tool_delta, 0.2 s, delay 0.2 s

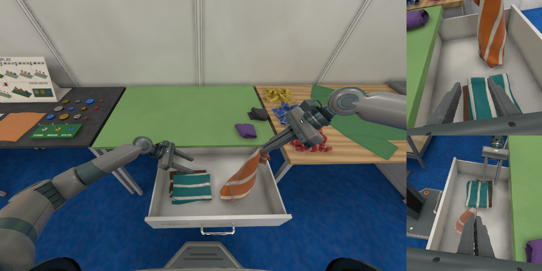R 229 448 334, -58 81 -1, -2 0 100, 3. L -65 672 398, 74 67 2, 2 0 -100, 58. Base. Head 0 48. Camera 1470, 0 75 67, 100 0 0

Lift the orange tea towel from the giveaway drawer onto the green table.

R453500504500500500497 L500500500 B500500500
